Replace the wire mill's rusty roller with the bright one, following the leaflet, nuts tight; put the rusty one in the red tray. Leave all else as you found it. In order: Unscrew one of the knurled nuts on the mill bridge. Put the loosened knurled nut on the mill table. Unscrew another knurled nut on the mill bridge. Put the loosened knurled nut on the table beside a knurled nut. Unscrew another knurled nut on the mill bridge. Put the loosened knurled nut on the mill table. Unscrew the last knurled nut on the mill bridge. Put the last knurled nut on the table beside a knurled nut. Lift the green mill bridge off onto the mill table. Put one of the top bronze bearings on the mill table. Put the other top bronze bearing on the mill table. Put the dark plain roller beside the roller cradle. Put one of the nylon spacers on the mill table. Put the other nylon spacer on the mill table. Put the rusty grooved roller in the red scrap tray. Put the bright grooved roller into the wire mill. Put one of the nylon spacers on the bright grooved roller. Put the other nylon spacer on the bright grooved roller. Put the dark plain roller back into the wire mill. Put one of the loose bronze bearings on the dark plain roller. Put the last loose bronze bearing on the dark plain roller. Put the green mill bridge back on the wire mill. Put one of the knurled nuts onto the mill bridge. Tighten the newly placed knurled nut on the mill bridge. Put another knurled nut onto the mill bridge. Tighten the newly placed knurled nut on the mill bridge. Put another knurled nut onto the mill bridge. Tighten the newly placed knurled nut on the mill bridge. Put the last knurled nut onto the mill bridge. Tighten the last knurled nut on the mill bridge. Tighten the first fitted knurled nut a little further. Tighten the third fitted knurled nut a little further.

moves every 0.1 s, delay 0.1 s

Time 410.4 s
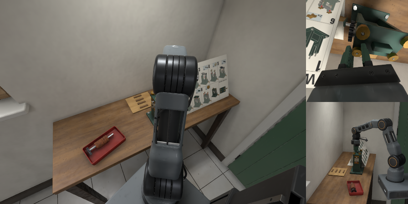C546 R516622391500600500427500431023e506546311 E455546

R500499500500554499510
R500499500500539499500
R500499500500523499500
R500499500500510499500
hold
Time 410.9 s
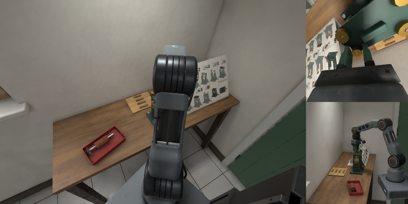C546 R516622391500600500400500496033e506546311 E455546

R500500500500500500500
hold
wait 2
R500500500500477500500
R500500500500454500500
R500500500500444500500
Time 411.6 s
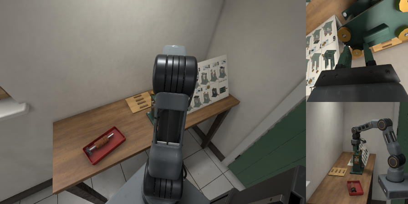C546 R516622391500600500403500474033e506546311 E455546

R500500500500443501500
R500500500500443501500
R500500500500444500500
R500500500500444500500
R500500500499443500500
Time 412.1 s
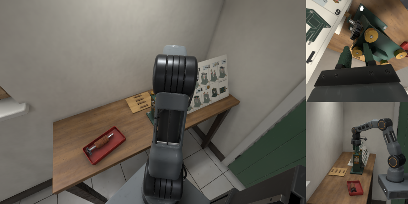C546 R516622391500600500473500404033e506546311 E455546

R500500500499443500500
R500500500500443500500
R500500500500444501500
R500500500500444501500
R500500500500444500500
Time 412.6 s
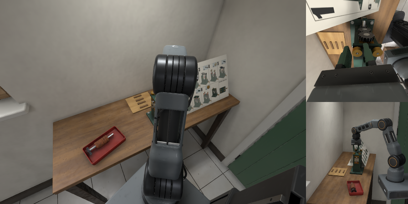C546 R516622391500600500570500428033e506546311 E455546

R500500499500443500500
R500500500499443500500
R500500500499444500500
R500500500500444500500
R500500500500443500500
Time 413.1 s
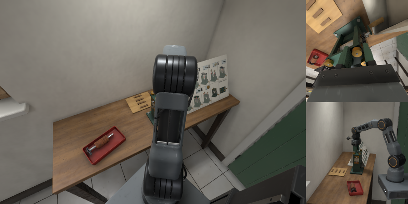C546 R516622391500600500597500524033e506546311 E455546

R500500500500443500500
R500500500500444500500
R500500500500444501500
R500500500499443500500
R500500500499443500500
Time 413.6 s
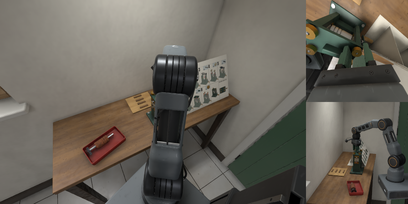C546 R516622391500600500529500596033e506546311 E455546

R499500500500444500500
R500500500500444501500
R500500500500443501500
R500500500500443500500
R500500500500447500467
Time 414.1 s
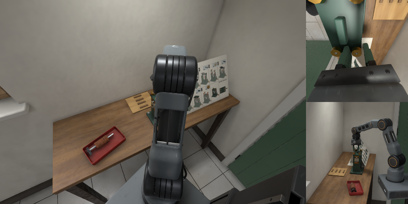C546 R516622391500600500431500573033e506546311 E455546

R500500500500461500500
R500500500500477500500
R500500500500490500500
hold
hold
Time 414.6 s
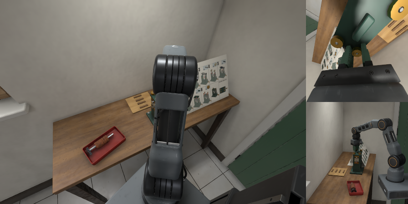C546 R516622391500600500405500530023e506546311 E455546

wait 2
R500499500500522500500
R500499500500544500500
R500499500500553500500
R500499500500554500500
R499499500500554500500
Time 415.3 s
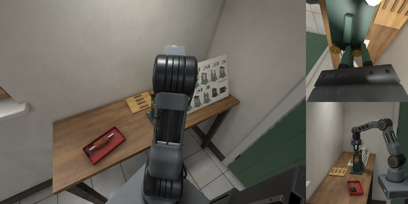C546 R516622391500600500432500573023e506546311 E455546

R499499500500554499500
R499499500500553499500
R499499500500553499500
R499499500500554499500
R499499500501554499500
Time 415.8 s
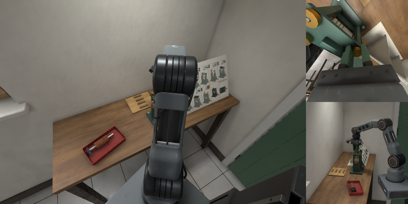C546 R516622391500600500523500597023e506546311 E455546

R499499501501553499500
R499499501501553500500
R499499501501554500500
R499499501500554499500
R499499501500554499500
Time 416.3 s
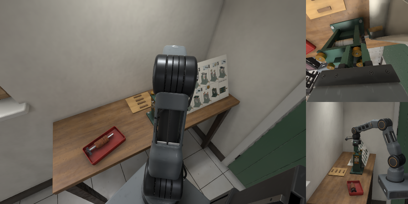C546 R516622391500600499594500534023e506546311 E455546

R499499501501554499500
R499499501501554499500
R500499501501554499500
R500499501500554499500
R500499501500554499500
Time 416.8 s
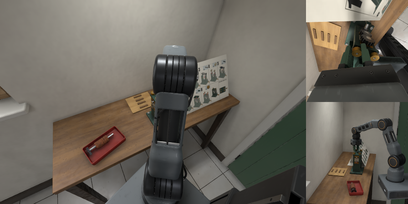C546 R516622391500600500580500440023e506546311 E455546

R500499501500554499500
R500499501500554499500
R500499501500554499500
R500499500500554499500
R500499500500554499500
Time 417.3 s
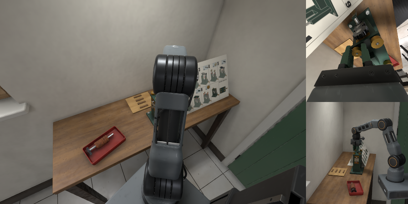C546 R516622391500600500494500400023e506546311 E455546

R500499500500554499500
R500499500500554499500
R500499500501555499500
R500499500501555500500
R500499500501551500500
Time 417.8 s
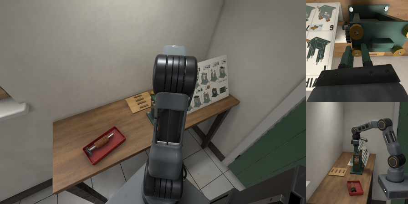C546 R516622391500600500414500450024e506546311 E455546

R500500500500532500500
R500500500500513500500
hold
hold
R500500500500501500511
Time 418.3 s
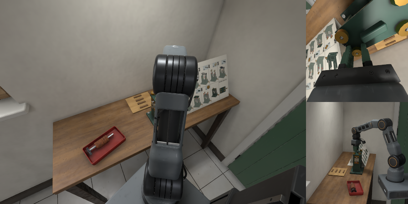C546 R516622391500600500400500495023e506546311 E455546

hold
hold
hold
R500498500
R500488500
R500479500500497500500
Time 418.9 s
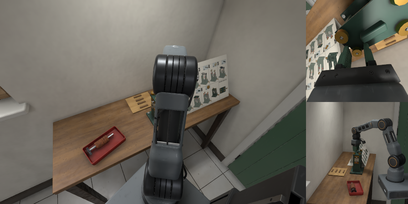C546 R516622391500600500400500496034e506546311 E455546

R500481499500480500500
R500490499499461500500
R500495499499450500500
R501496498500447500500
R502496497500446500500
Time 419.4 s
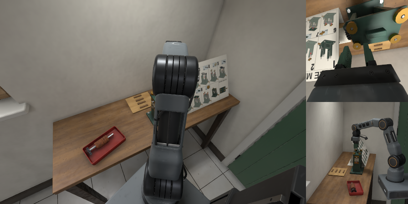C546 R516615391500600500413500450034e506545309 E455546

R502496496500446500500
R502497496500446500500
R502497495500446500500
R502498495499446500500
R503499495499446500500
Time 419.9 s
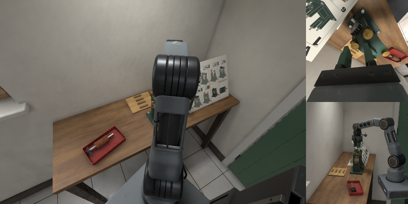C546 R517613389500600501494501400034e506544306 E455546

R503499495499446501500
R503499495500446501500
R502499496500446500500
R502500495500446500500
R502500495499446500500
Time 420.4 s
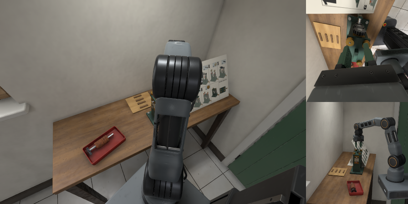C546 R519612386500600500581500441034e506543304 E455546

R503500495499446500500
R502500495500446500500
R502501495500446501500
R502501495500446500500
R502502496500446500500
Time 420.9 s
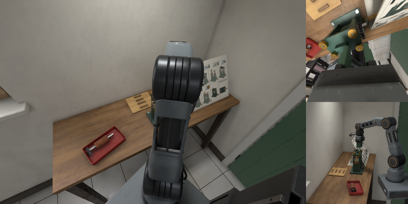C546 R520613383500600500593500536034e506542302 E455546

R502502495499446500500
R503502495499446500500
R502502496500446500500
R502503496500446500500
R502504497500446500500
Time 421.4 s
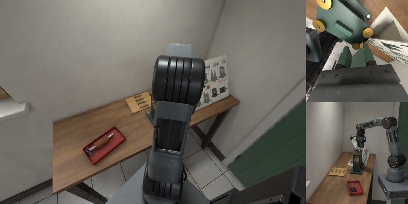C546 R521614381500600500521500598034e506541300 E455546

R501504497500447501500
R501504498500450501500
R500506499500457500500
R500515500500474500500
R500521500500490500466
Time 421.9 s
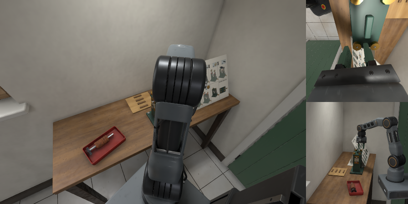C546 R522616380500600500435500576034e506541300 E455546

R500516500
hold
hold
hold
hold
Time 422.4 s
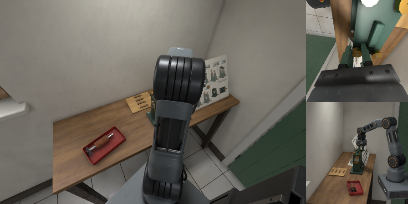C546 R522622379500600500428500570024e506542302 E455546

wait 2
R499500500500523500500
R499500500500546500500
R499500500500556500500
R500500500500557499500
R500500500500557499500
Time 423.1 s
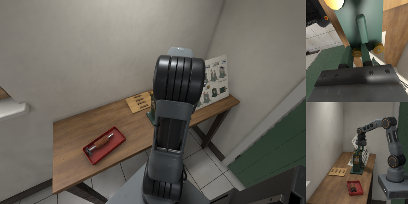C546 R522622380500600500474500597023e506542302 E455546

R500500499500557500500
R500500499500557500500
R500500499500557500500
R500500498500557499500
R500499498500557499500
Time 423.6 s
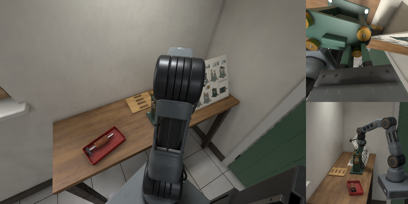C546 R522622380500600500571500571023e506542302 E455546

R499499498500557499500
R499499498500557500500
R499499498500557500500
R498499498500557500500
R498499498500558500500
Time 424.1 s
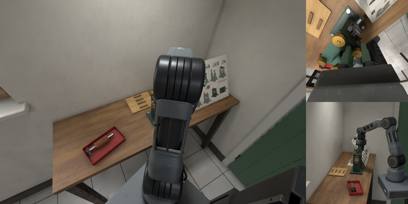C546 R522622380500600500597500475023e506542302 E455546

R498499498500558500500
R497499498500558500500
R497499498500558500500
R497499498500558500500
R498499499500558500500
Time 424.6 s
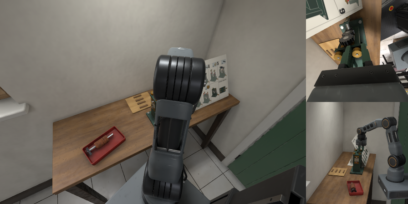C546 R522622380500600500527500404024e506542302 E455546

R499499499500558500500
R501500499500558500500
R501500498500558500500
R500500498500558500500
R500500498499559500500
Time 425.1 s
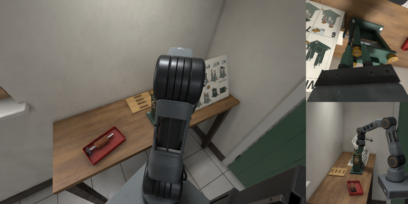C546 R522622380500600500430500428024e506542302 E455546

R499500498499554500500
R499500499500535500500
R499500499500514500500
hold
R499500499
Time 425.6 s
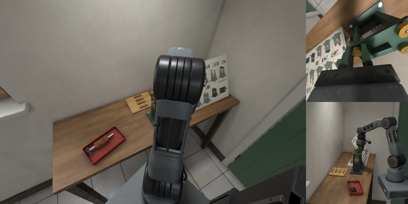C546 R522622380500600500400500493024e506542302 E455546

R498500499500500500510
hold
hold
hold
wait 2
R500498500
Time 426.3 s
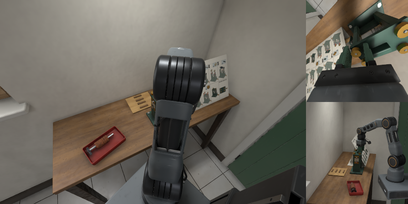C546 R522622379500600500400500493034e506542302 E455546

R501488500
R501478500500497500500
R498479499500480500500
R495486498500460500500
R492492497499449500500
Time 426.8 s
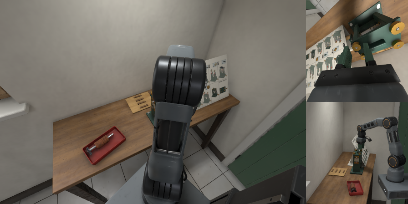C546 R521615379500600500402500482034e506541299 E455546

R490493495499445500500
R489495494500444500500
R489496494500445501500
R488498494500445501500
R488499494499444500500
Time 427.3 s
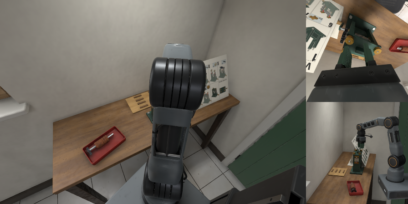C546 R516612377500600500461500408034e504540296 E455546

R488499494500444500500
R488499494500445501500
R488500494499445501500
R487500494499445500500
R487501494500445500500
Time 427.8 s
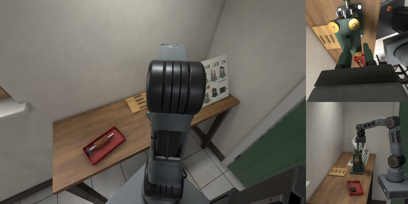C546 R510612374500600500558500419034e503539292 E455546

R488501494500444500500
R488502494500444500500
R488504494499445501500
R489505494499445501500
R490506495500445500500
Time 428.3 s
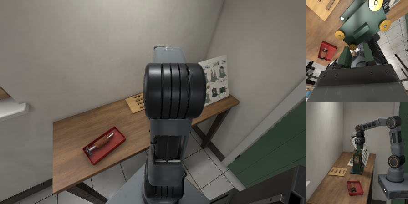C546 R503613370500600500600500507034e501538289 E455546

R492507496500449500500
R494510497500455500500
R497518499500473500500
R499522499500490500466
R500515500
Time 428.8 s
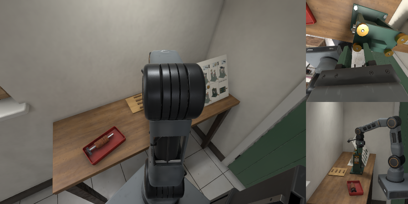C546 R499618369500600500563500578034e501538289 E455546

R501506500
hold
hold
hold
hold
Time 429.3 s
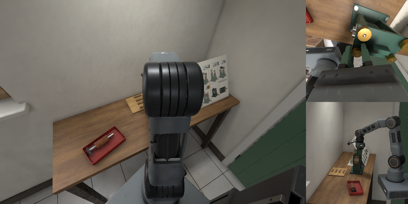C546 R499622369500600500561500579023e501538290 E455546

hold
R500500500500523500500
R500500500500547500500
R500500499500557500500
R499500499500557500500
R499500499500557500500
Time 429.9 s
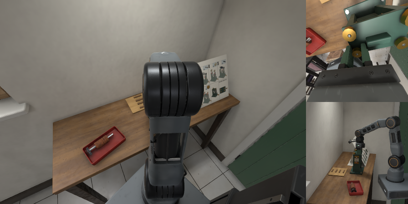C546 R500622369500600500597500526023e501539290 E455546

R498500499500557500500
R498500499500557500500
R498500499500557500500
R497500499500557500500
R497500500500558500500
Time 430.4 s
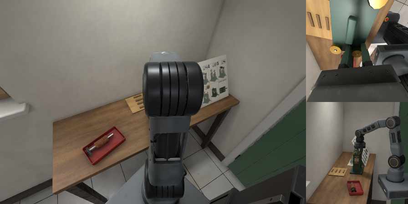C546 R500622369500600500572500430023e501539291 E455546

R497500500500558500500
R497500500501558500500
R497500501501558499500
R498500501500559500500
R499500501500559500500
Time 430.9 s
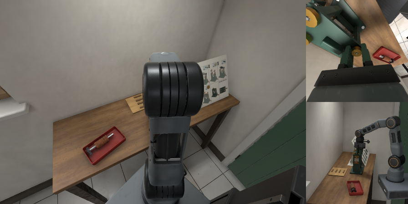C546 R499622369500600500476500403024e501538291 E455546

R501500500500558500500
R500500500500558500500
R500500499500555500500
R500500499500535499500
hold
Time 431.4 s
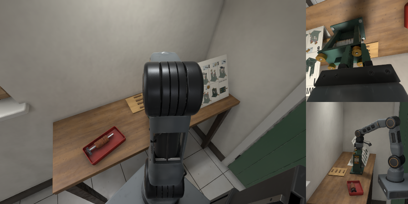C546 R500622369500600500406500467023e501539291 E455546

R499500499500503500500
hold
R499500499500501500511
hold
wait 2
R498500499
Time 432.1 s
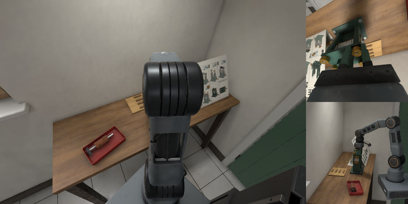C546 R499622369500600500404500472028e501539291 E455546

hold
R500498500
R501488500
R501477498500500500540
R502468489500498500540
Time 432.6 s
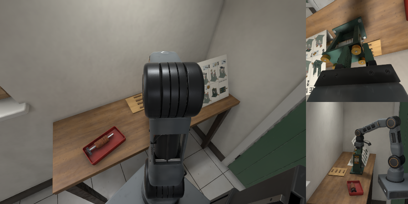C546 R499619368500600500404500472039e501538290 E455546

R504465477500495500540
R507465466500493500540
R509468458500493500533
R509470454500493500500
R509473454499493500500
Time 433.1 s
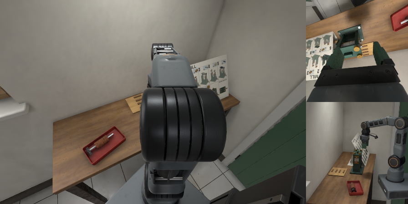C546 R502601353500600501407500463084e501537271 E455546

R507479462499494500500
R505485471499496500500
R503492484
hold
hold
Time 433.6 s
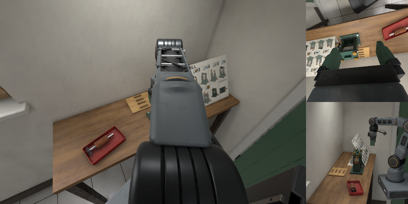C546 R505593337500600501410500456094e500540253 E455546

R500500500
hold
hold
hold
hold
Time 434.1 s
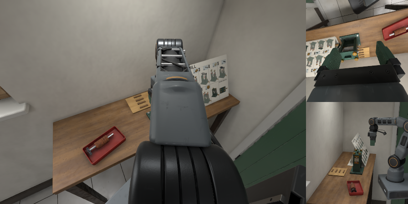C546 R505593337500600500410500456094e500540252 E455546

hold
hold
hold
hold
hold
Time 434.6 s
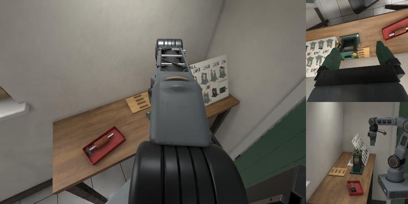C546 R505593337500600500410500456094e500540252 E455546

done
